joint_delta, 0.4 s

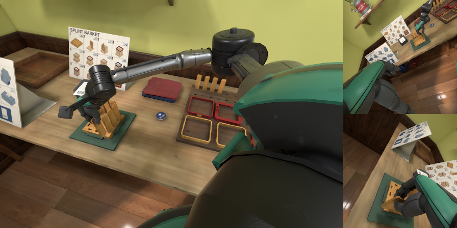R joints 89 49 -98 113 52 -58 56, 503 -101 162, 1 -1 -100, 95 32 0, 3, tips 15 37 124, 23 55 126, 7 55 125, -10 43 56, -22 41 51. L joints -12 94 57 86 119 -103 -37, 361 457 487, 0 1 -100, -66 75 1, 96, tips 15 12 123, 21 -106 124, 4 -106 125, -13 -107 122, -28 -104 102. Torso joints 310. Base. Head -44 45. Camera 85 -56 565, 47 -49 -73, -69 -72 4

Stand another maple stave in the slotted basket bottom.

R490361522263629588278497t501515495i498491497m499493496r500500500l501499501 L500499500501500500501500 B500500500
